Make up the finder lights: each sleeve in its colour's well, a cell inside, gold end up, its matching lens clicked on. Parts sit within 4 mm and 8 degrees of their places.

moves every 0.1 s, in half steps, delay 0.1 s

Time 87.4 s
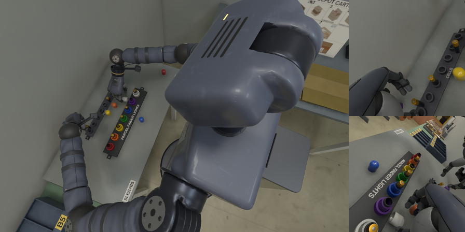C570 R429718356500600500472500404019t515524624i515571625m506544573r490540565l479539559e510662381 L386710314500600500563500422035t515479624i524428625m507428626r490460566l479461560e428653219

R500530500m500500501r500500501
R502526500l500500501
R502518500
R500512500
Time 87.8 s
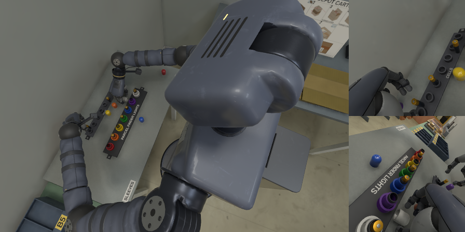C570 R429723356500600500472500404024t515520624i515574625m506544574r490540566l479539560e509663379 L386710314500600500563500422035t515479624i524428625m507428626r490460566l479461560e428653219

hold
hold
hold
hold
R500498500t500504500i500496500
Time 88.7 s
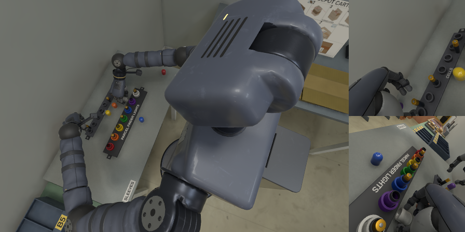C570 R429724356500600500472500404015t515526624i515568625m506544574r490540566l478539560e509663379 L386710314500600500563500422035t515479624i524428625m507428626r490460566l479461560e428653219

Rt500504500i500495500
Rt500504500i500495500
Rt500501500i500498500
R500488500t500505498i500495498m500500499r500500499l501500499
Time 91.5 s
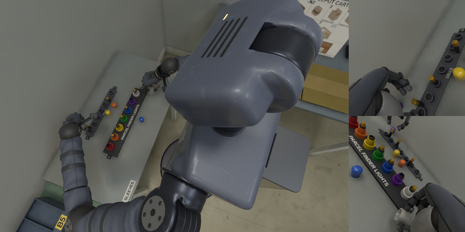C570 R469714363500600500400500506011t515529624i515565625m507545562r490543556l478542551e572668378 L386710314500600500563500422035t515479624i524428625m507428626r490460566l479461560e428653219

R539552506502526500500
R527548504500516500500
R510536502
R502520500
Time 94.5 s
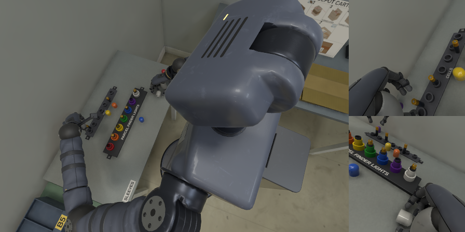C570 R475725365493592462402500518024t515520624i515574625m507544574r490540566l478539559e579659384 L386710314500600500563500422035t515479624i524428625m507428626r490460566l479461560e428653219

R503502506465500507500
R501502506467502507500
R501502504467502507500
R500502502471500507500
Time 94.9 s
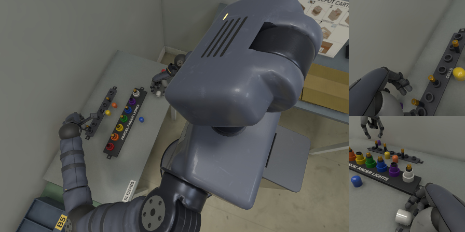C570 R475725366488580441402500519024t515520624i515574625m507544574r490540566l478539559e578656387 L386710314500600500563500422035t515479624i524428625m507428626r490460566l479461560e428653219

R500502502475500506500
R500500502483500505500
hold
hold
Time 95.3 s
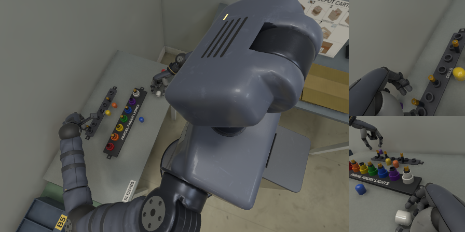C570 R475725366486571431402500519024t515520624i515574625m507544574r490540566l478539559e577660384 L386710314500600500563500422035t515479624i524428625m507428626r490460566l479461560e428653219

hold
R500498498t500504500i500496500
hold
R500500500t500504500i500496500
Rt500503500i500496500
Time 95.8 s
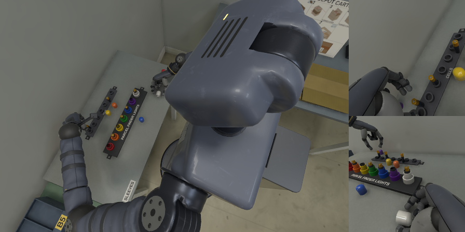C570 R475725365486571431402500519019t515523624i515570625m507544574r490540566l478539559e577660384 L386710314500600500563500422035t515479624i524428625m507428626r490460566l479461560e428653219

Rt500503500i500496500
R500500500t500503500i500496500
Rt500503500i500496500
Rt500503500i500496500
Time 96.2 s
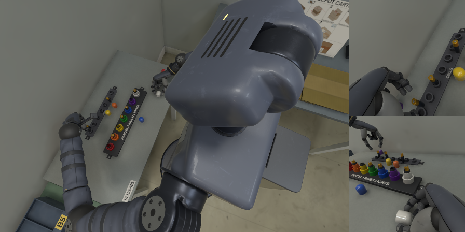C570 R475725365486571431402500519014t515527624i515566625m507544574r490540566l478539559e577660384 L386710314500600500563500422035t515479624i524428625m507428626r490460566l479461560e428653219

R500490500t500499500i500499500
R500478498t500504499i500496499r500500499
R500468500t500509498i501492497m500500497r500500497l501500498
R502466500502500498500t501511497i502490497
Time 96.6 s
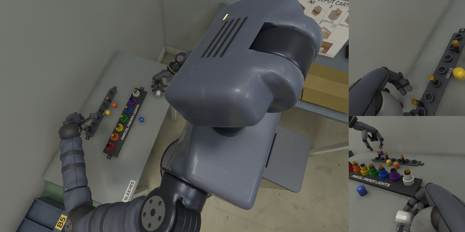C570 R475722365486571431402500519012t515527624i515565625m507544574r490540566l478539559e578657386 L386710314500600500563500422035t515479624i524428625m507428626r490460566l479461560e428653219

R502476498514500496500m500500497r500500497l501501497
R499490496525500494500t501511498i501490498m500500497r500500497
R499496496531500493500m500500497l501500498
R499498494533498493500i501490497m500500497r500500497l500500498
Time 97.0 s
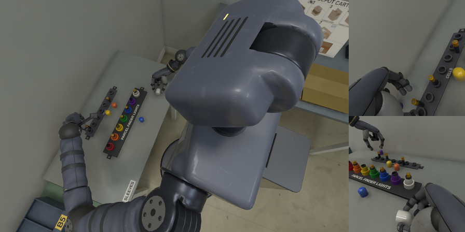C570 R475718365489580441402500519011t515528624i515564625m507544570r490540562l479540556e578650392 L386710314500600500563500422035t515479624i524428625m507428626r490460566l479461560e428653219

R499500494531498493500m500500497l500500498
R499502494531500493500
R499500496534500495500m500500497r500501497l500501498
R499500496534500495500
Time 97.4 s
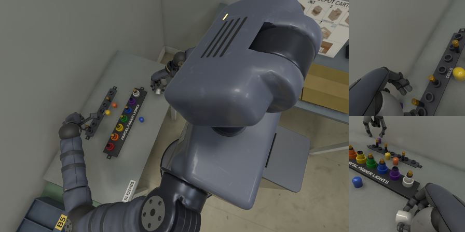C570 R475718365493592461402500518011t515528624i515564625m507544566r490540559l479540554e579652390 L386710314500600500563500422035t515479624i524428625m507428626r490460566l479461560e428653219

R497500496531500493500m500500497l500501498
R497502496531500493500
R497502496533500493500m500501499r500501499l500501499
R499502494533500493500
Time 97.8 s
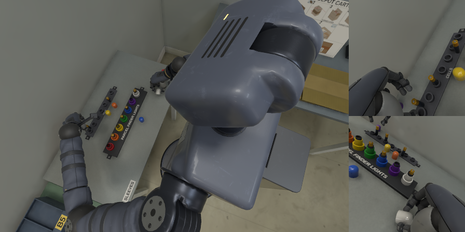C570 R475719365497599484402500518011t515528624i515564625m507544563r490541557l478541552e578660383 L386710314500600500563500422035t515479624i524428625m507428626r490460566l479461560e428653219

R499500494531500493500
R499502494531500493500t502511497r499502499
R499504496533500493500
R499504496533500493500
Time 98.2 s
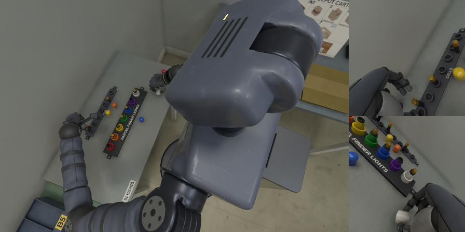C570 R475719365502600508402500519011t515528624i515564625m507545563r490543556l478542551e576667377 L386710314500600500563500422035t515479624i524428625m507428626r490460566l479461560e428653219

R499502496531500493500
R499502494531500493500
R499504494531500493500
R499506496531500493500
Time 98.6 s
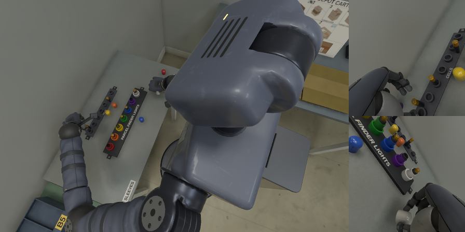C570 R475720365506595532402500519011t516528624i515564625m507545563r490543556l478542551e572673370 L386710314500600500563500422035t515479624i524428625m507428626r490460566l479461560e428653219

R499506496531500493500
R499504494531500493500
R499506496531500493500
R499506496531500493500
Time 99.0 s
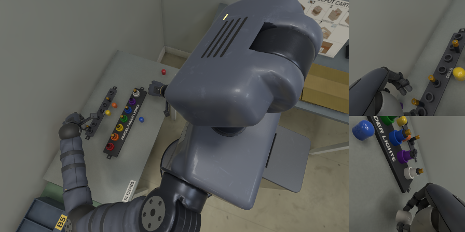C570 R475720365510584553402500519011t516528624i515564625m507545563r490543556l478542551e569678363 L386710314500600500563500422035t515479624i524428625m507428626r490460566l479461560e428653219

R499504496526500496500
R499504496518500497500
R500504498512500498500e490504498
R500502498512500496500
